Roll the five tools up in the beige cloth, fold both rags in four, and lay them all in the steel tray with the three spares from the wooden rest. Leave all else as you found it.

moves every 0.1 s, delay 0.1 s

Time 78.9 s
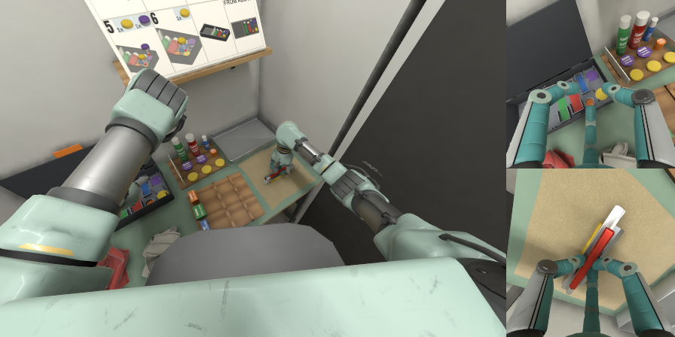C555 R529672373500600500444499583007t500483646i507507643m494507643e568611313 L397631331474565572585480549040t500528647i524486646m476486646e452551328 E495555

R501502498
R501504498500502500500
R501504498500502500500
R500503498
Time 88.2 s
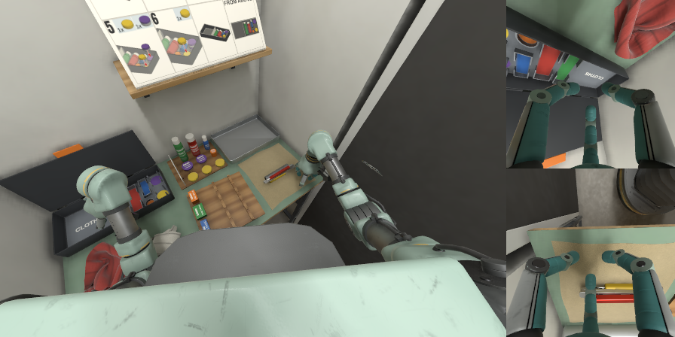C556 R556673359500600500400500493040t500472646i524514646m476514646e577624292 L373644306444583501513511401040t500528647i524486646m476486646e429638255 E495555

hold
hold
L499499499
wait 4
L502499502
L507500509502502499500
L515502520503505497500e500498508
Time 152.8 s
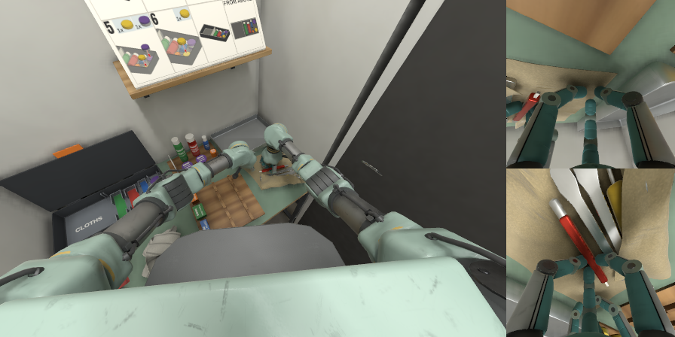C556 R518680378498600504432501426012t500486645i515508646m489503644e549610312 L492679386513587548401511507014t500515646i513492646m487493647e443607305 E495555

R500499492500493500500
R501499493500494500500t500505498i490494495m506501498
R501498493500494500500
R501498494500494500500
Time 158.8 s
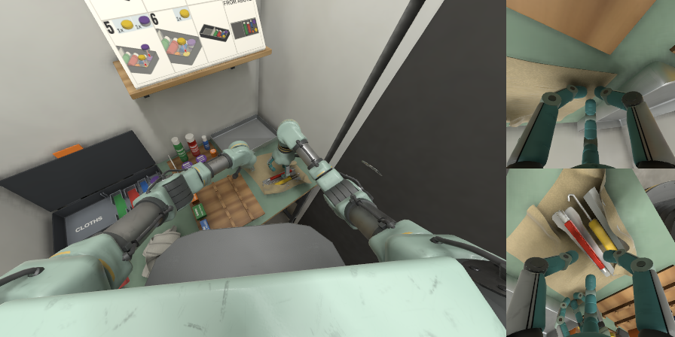C556 R529667367500600500434500425044t500470647i526515647m474515647e564616305 L492679386513587548401511507014t500515646i513493647m487493647e443607305 E495555

R513485489500521500500 Li509501502
R514487488500520500500
R514488487499520500500
R514488488499519500500
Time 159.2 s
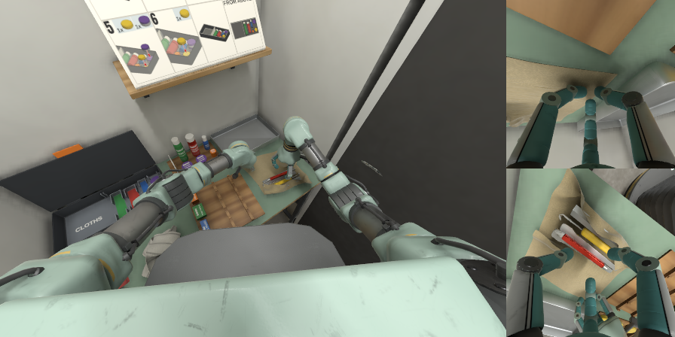C556 R533662364500600500417500444059t500462647i532519647m467519647e567618303 L492679386513587548401511507014t500515646i513492646m487493647e443607305 E495555

R509491490500514500500
R505495494
R501497497500503500500
Li508502503
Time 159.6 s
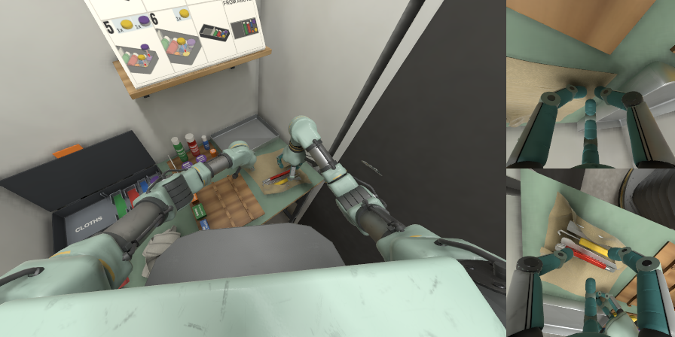C556 R537659360500600500409500459059t500462647i533519647m467519647e572618301 L492679386513587548401511507015t500515646i513492646m487493647e442607305 E495555

hold
hold
R501503494504505503500t500502499i497498499m503499499
R502508489508510507500t500506499i492496498m507496498e505519475
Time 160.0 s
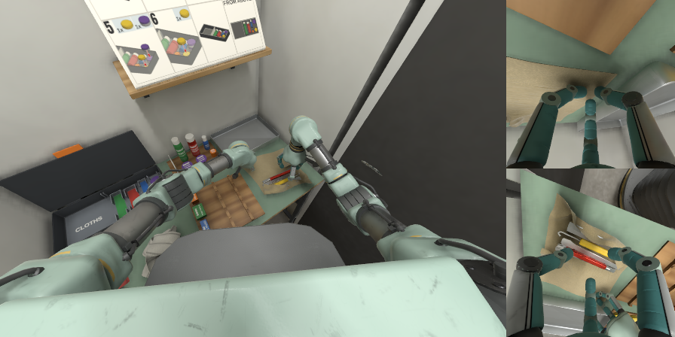C556 R537659360500600500409500459059t500462647i533519647m467519647e572618302 L492679386513587548401511507014t500515646i513492646m487493647e443607305 E495555

R504512485511514509500t500501500i498499500m502499500
R505512484512516510500t500504500i495497499m505497499
R505512484513517510500t500499501i502501501m498501501
R505512485513516511500
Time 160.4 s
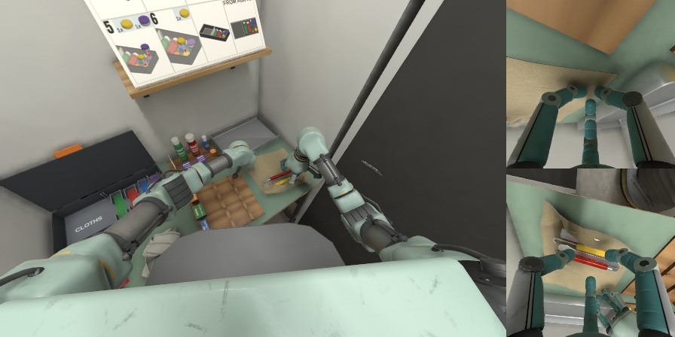C556 R539663357491599512404494474049t500466646i528516646m472516646e575625292 L492679386513587548401511507014t500515646i513493646m487493647e442607305 E495555

R504513485513516511500
R504513486513516511500
R503513487513516510500
R503513489513516510500
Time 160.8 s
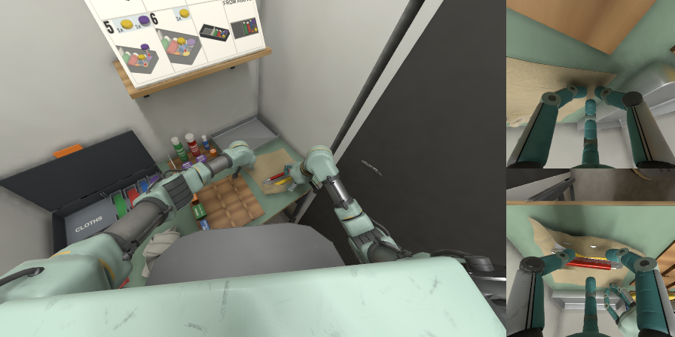C556 R540668353482594529402484490053t500465647i530517647m470517646e579631277 L492679386513587548401511507014t500515646i513493646m487493647e442607305 E495555

R502513492509511507500
R501514495
R499514498e495504490
R498515499
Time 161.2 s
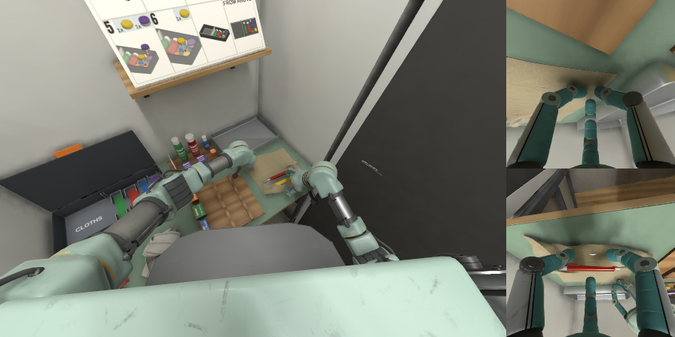C556 R541672351479589540403477500053t500465647i530517647m470518646e580635265 L492679386513587548401511507014t500515646i513493647m487493647e442607305 E495555

R498515500
R498514501
R498510501
hold
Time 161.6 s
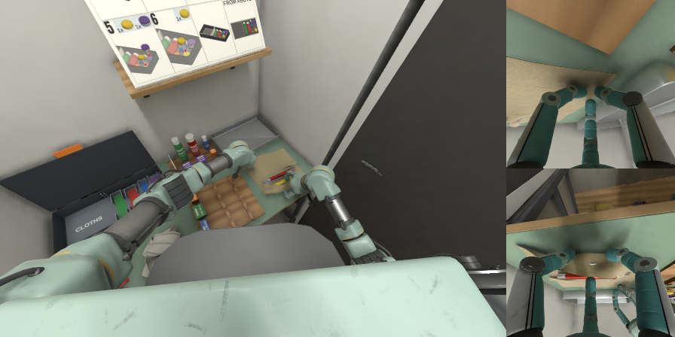C556 R540677351479589540403477500053t500465647i530517647m470518646e579636263 L492679386513587548401511507014t500515646i513492647m487493647e443607305 E495555

hold
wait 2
R498500501t500505500i496498500m504498500
R497500502
R497500503t500502500i498499500m502499500
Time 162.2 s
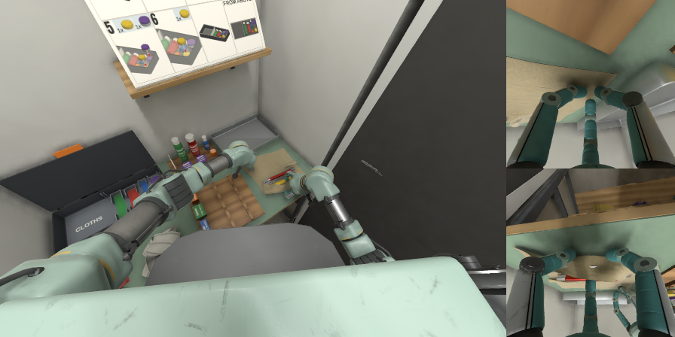C556 R540678352480589540403478500049t500468647i528517647m471517646e578636263 L492679386513587548401511507014t500515646i513493647m487493647e443607305 E495555

R497500503t500506498i491495497m508495498 Li509501503
R497500502t500511496i485491494m514492495
R497500502t500513495i483490492m517490493
Rt500511497i487492495
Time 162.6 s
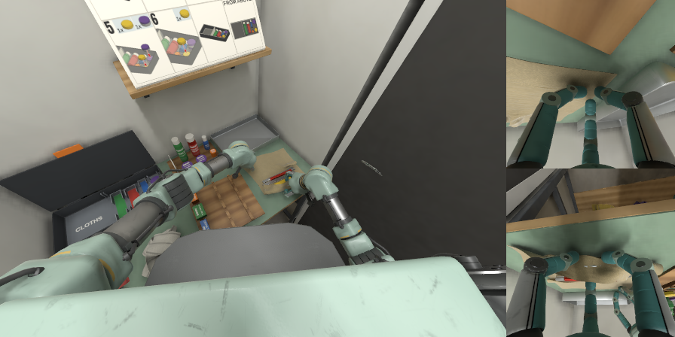C556 R539679353479589540403477500028t500477644i518510643m481511644e577636264 L492679386513587548401511507014t500515646i513492647m487493647e443607305 E495555

R498499501t500504500i495497499m506497499
R498500501t500503500i494499499m507496498
R498500502t500504499i493499498m509495497
Rt500506499i491498497m511494496
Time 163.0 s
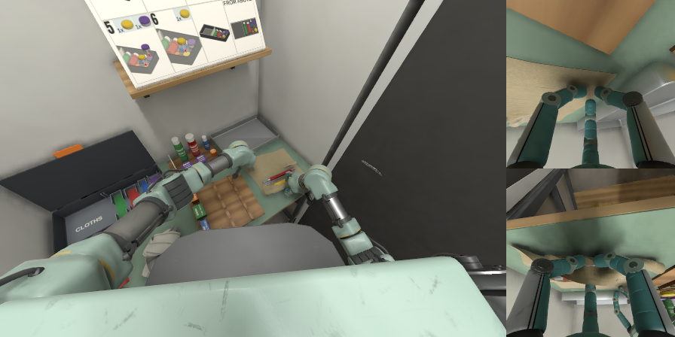C556 R539679353479589540403477500018t500483643i514505642m483509643e577636265 L492679386513587548401511507014t500515646i513492647m487493647e443607305 E495555

Ri491497497
Rt500505499i491498497m512493495 Li509502503
Rt500502500i495500499m509495497
Rt500498501i500504501m505498499
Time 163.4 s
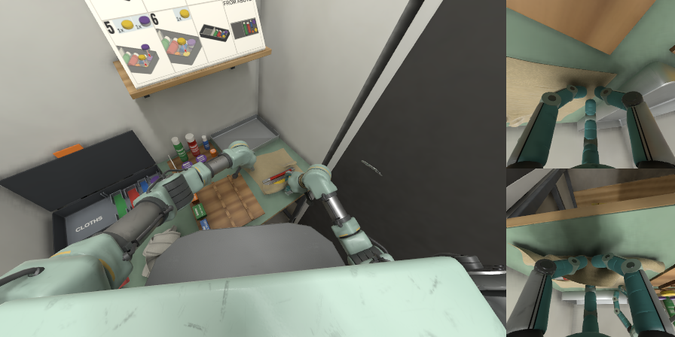C556 R539678354479589540403477500013t500486643i510502641m483509644e577636265 L492679386513587548401511507014t500515646i513492647m487493647e443607305 E495555

Rt500500501i500503502m506497499
Ri500503502
Rt500499501i501504502m504498499
Ri502504502m503499500
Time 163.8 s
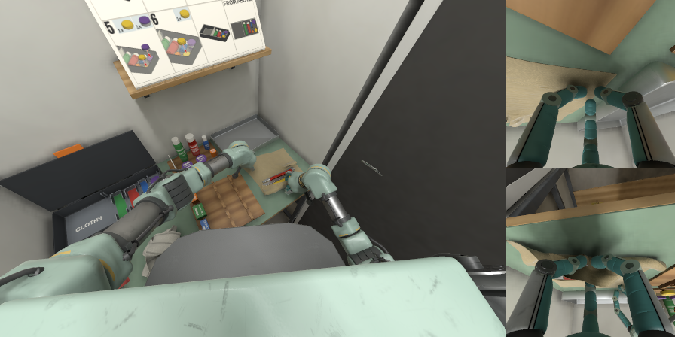C556 R539678354479589541403477500014t500485645i511503643m483509645e577636265 L492679386513587548401511507014t500515646i513493647m487493647e443607305 E495555

Rt500498501i503504503m502499500
R499502499t500496501i505505503m500500501
hold
Rt500498501m500500501
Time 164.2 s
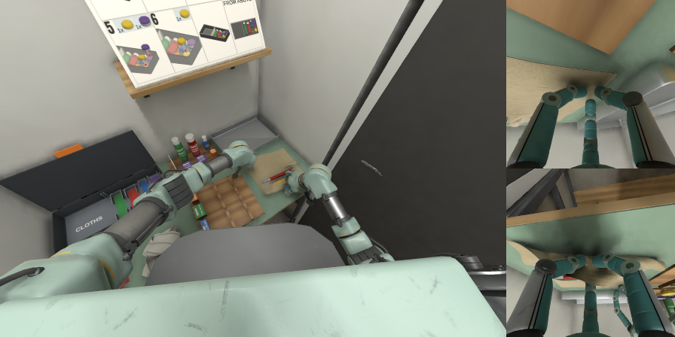C556 R539678354479589541403477500017t500483645i512505644m483510646e577636265 L492679386513587548401511507014t500515646i513493647m487493647e443607305 E495555

hold
Ri501501501
hold
hold
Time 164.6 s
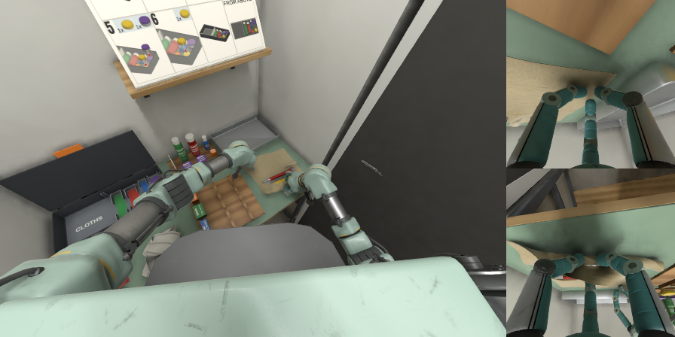C556 R539678354479589541403477500022t500481646i516509646m483510646e577636265 L492679386513587548401511507014t500515646i513492647m487493647e443607305 E495555

hold
R499500499
R499499500t500498500i501501500m499501501 Li509501502
R500497500t500494500i505503500m496503501
R500496500t500492500i507504500m494504500
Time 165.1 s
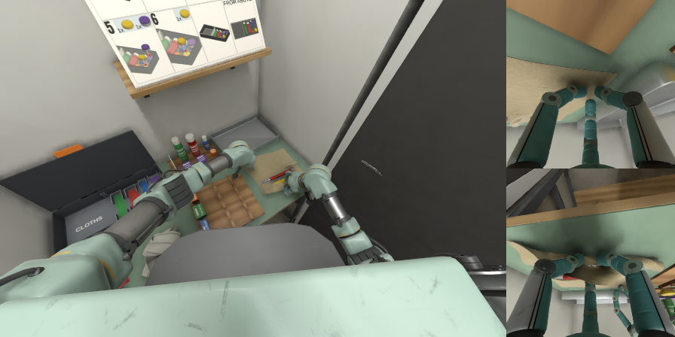C556 R539678354479589540403477500023t500481646i516509646m482510646e577636265 L492679386513587548401511507014t500515646i513493647m487493647e443607305 E495555

R500494500t500493500i507504500m494504500
R499493501t500497500i504502500
R499494501t500491500i509505500m491505500 Li508502503
R500495501t500491500i508505500
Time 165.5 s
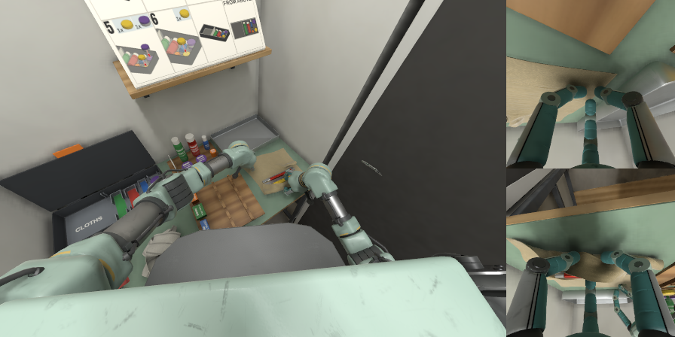C556 R539677354479589540403477500038t500473646i523513646m476514646e577636266 L492679386513587548401511507015t500515646i513492646m487493647e443607305 E495555

R500497501
R501497501
R500498501
R501498501t500496500i504502500m496503500
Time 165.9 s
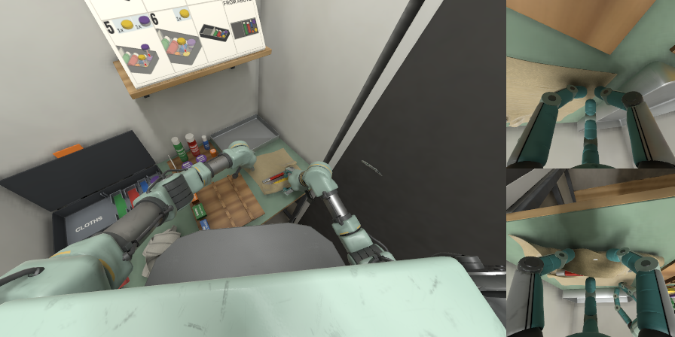C556 R539676355479589540403477500055t500464646i531518647m469518646e577635267 L492679386513587548401511507014t500515646i513493647m487493647e443607305 E495555

R501498502t500493500i506504500m494504500
R501498502i506503500
R500497502
R500498502
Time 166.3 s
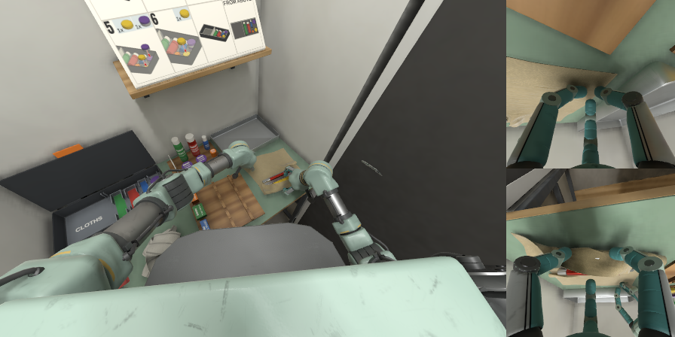C556 R540676355479589540403477500066t500458646i535521647m465521646e578635267 L492679386513587548401511507014t500515646i513493647m487493647e443607305 E495555

R501498502
R501498502
R499497503
R498496503
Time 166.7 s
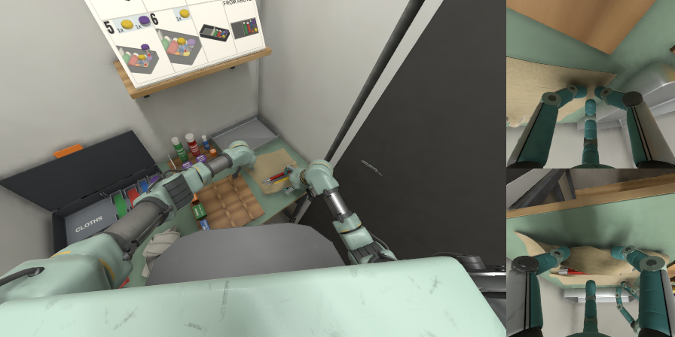C556 R540676356479589540403477500069t500457646i537521646m463521646e578635268 L492679386513587548401511507014t500515646i513493647m487493647e443607305 E495555

R497496504
R496496504
R496496504
R496496504
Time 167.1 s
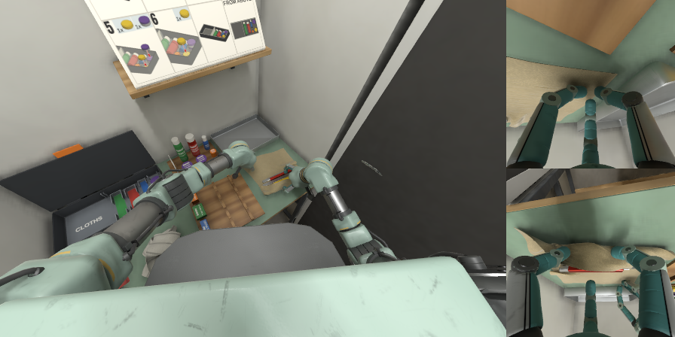C556 R540675358479589540403477500069t500457646i537521646m463521646e577635269 L492679386513587548401511507014t500515646i513493647m487493647e443607305 E495555

R497496504
R497496504
R497496504
R497496504
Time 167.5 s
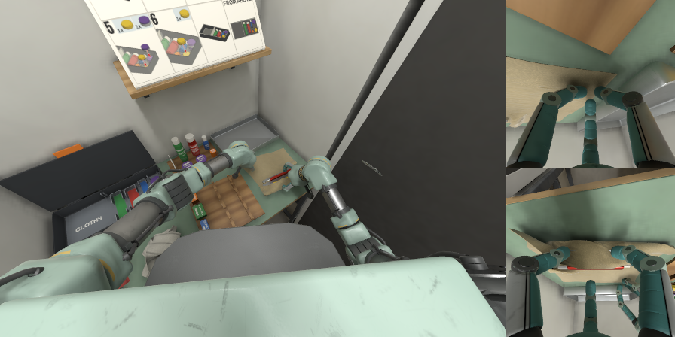C556 R539674359479589540403477500069t500457646i537521646m463521646e576634271 L492679386513587548401511507014t500515646i513493647m487493647e443607305 E495555

R497496504
R497497504 Li508501503
R496497505i499501500
R496498505
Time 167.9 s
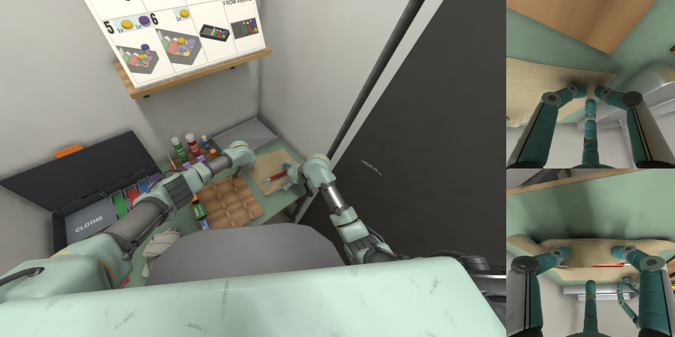C556 R538673361479589540403477500069t500457646i538521646m463521646e575634273 L492679386513587548401511507014t500515646i513493647m487493647e443607305 E495555

R496498505
R496498505 Li509501502
R496498505t500500501
R496498505
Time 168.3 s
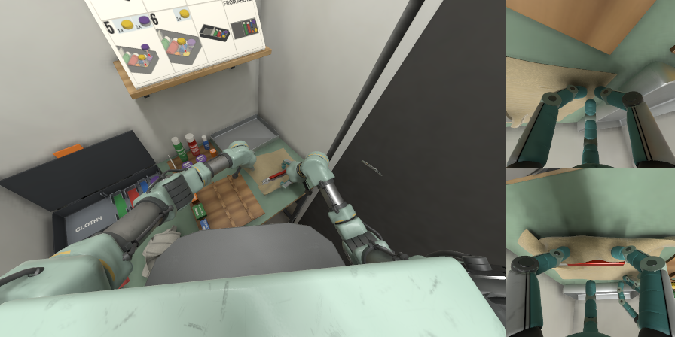C556 R537673362479589540403477500069t500457646i537522646m463521646e575634275 L492679386513587548401511507014t500515646i513493647m487493647e443607305 E495555

R496499505
R496499504
R497499503
hold
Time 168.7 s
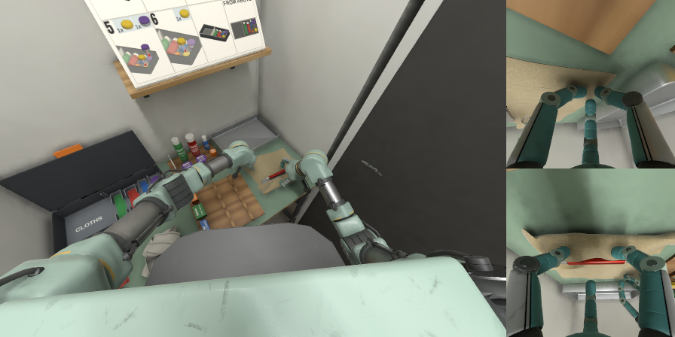C556 R536672364480589540403478500069t500457647i537522646m463521646e574633276 L492679386513587548401511507015t500515646i513492646m487493647e443607305 E495555

hold
Ri500500501
Li508501503
Rt500500499
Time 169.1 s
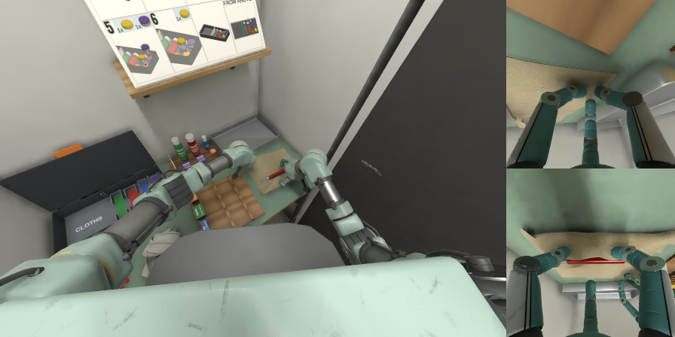C556 R536672365480589540403478500069t500457647i537522647m463521646e573633277 L492679386513587548401511507015t500515646i513492646m487493647e443607305 E495555

hold
Ri501500500
hold
Ri502500500 Lt500498500i504502502m502501500
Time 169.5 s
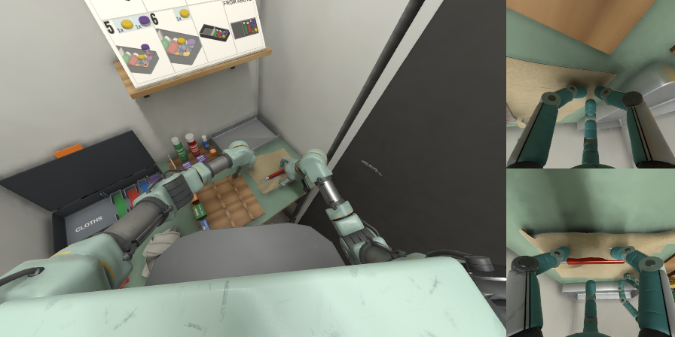C556 R536672365479589540403477500069t500457646i536522647m463521646e573633277 L492679386513587548401511507014t500515646i513492646m487493647e443607305 E495555

R499497499 L496499498t500497499i497503499m505503498
R499494500e496501501 L496494497t500491496i489507494m512507493
R499490501i502500500 L496489494t500486492i482511488m518511488
R498487501t500502501i498499500m502499501 L498484490t500490495i486507492m513507492
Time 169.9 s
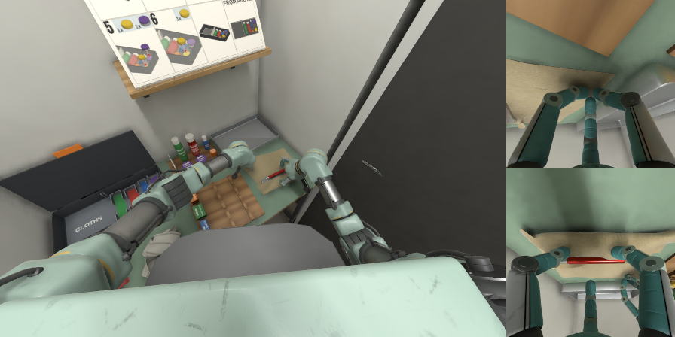C556 R536672365479589540403477500069t500457646i538521647m463521646e573633277 L491678385512587547401510506000t500509644i507497643m495497643e441607305 E495555

R497486503t500504501i495498500m504498501 L498482483501504498500t500489494i485507490m514508490
R496486504t500505500 L498482477501508496500t500502503i502497504m496497504
R494486507t500506500i495497500m505497500 L497481470501512494500t500502501i499499501m500500501
R493486509t500504499i497498499m504498499 L497480465500514493500t500504502i503497503m496497503
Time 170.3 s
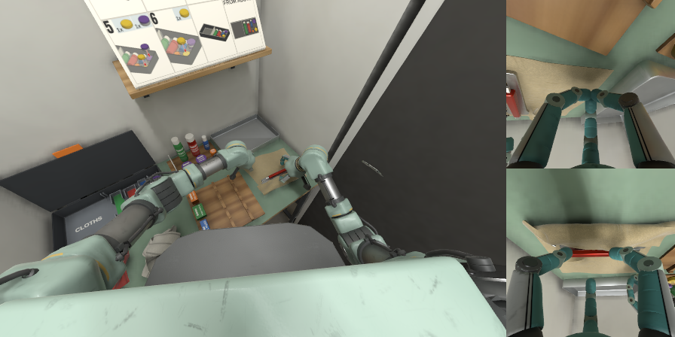C556 R535667366479589540403477500060t500462647i533520647m467519647e572632279 L491673379518586547402513513002t500510645i508496645m493496645e431609302 E495555

R492488511t500508498i490494497m510494497 L498481462500514493500t500499500i499500499m501500500
R491489511t500502499i497498499m503498499 L500481462500514493500t500492497i490506494m510505495
R490490513t500505499i494496498m506496498 L502483464501514493500t500501500i499500500m499500500
R489492514t500502501i498499501m502499501 L505485466501515493500t500498499i495503498m504502498
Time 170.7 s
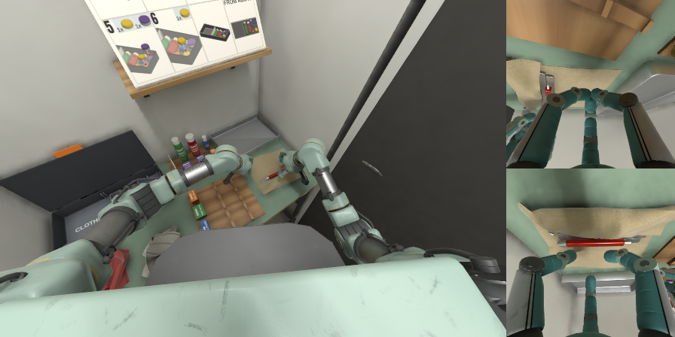C556 R533664369479589540403477500047t500467645i527516645m473516645e571631282 L492667368530584544406520527000t500508645i506497645m494497645e421610298 E495555

R489494517 L508488468501515493500t500502501i502499501m499499501
R487497518t500502501i499499502m501499502 L511490470501515493500t500495498i495502497m506503497
R486498519t500501500i499499500m501499500 L515493474501515494500t500493497i492504495m509505495
R486500519t500507498i492495497m508495497 L519495478501516494500t500492496i490506494m511506494
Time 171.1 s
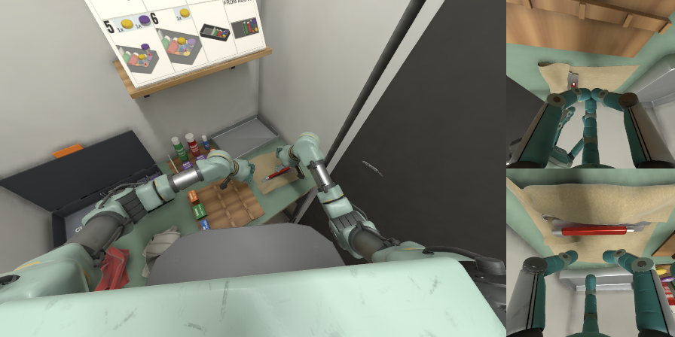C556 R529663375479589540403477500042t500470646i525515646m475514647e567629288 L495664358544581539413526542000t500509645i507497645m494497645e413610295 E495555

R486500520t500501500i499500500m501499500 L521497482501516494500t500496498i494503497m506503497
R485501520t500505499i494497498m506496498 L523498484501515494500t500502502i502498502m497498502
R485502520499500499500t500498501i503502502m496502502 L523499487501511496500
R485503520m497502501 L524500489
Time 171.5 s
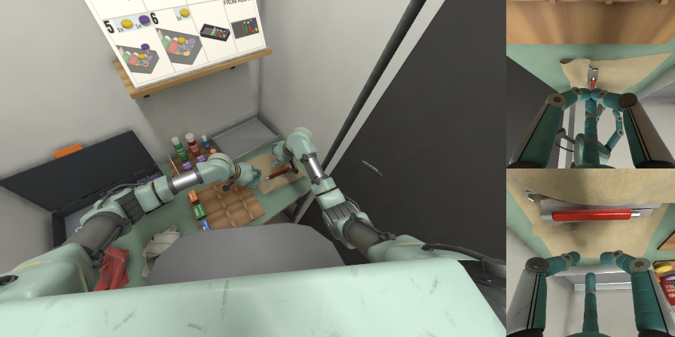C556 R524664382479589540403477500033t500474646i521512645m480511645e563626293 L502663352555577531424531557001t500509646i507496646m493496646e412610294 E495555

R484503520 L524500492500503499500
R484504519499500500500 L524501494
R484504520499500499500 L524502496
R484504519 L523502498
